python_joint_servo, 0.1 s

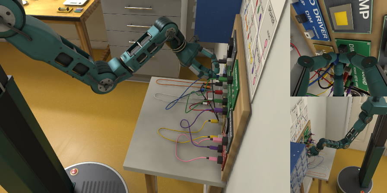R joints -27 28 93 -3 -88 74, 641 166 174, 79 -34 -51, 14 -71 69, 8, tips 0 -13 153, 9 5 151, -12 7 153. Torso joints 703. Camera 447 -539 746, -6 72 -69, 100 3 -6
arm.servo_j([-0.464, 0.497, 1.623, -0.055, -1.543, 1.288])
arm.gripper.move(0.008)
arm.move_thumb(0.000, -0.013, 0.153)
arm.move_index(0.009, 0.005, 0.151)
arm.move_middle(-0.012, 0.007, 0.153)
torso.move(0.703)

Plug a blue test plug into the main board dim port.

arm.servo_j([-0.460, 0.504, 1.609, -0.053, -1.536, 1.284])
arm.gripper.move(0.000)
arm.move_thumb(0.000, -0.009, 0.152)
arm.move_middle(-0.007, 0.004, 0.151)
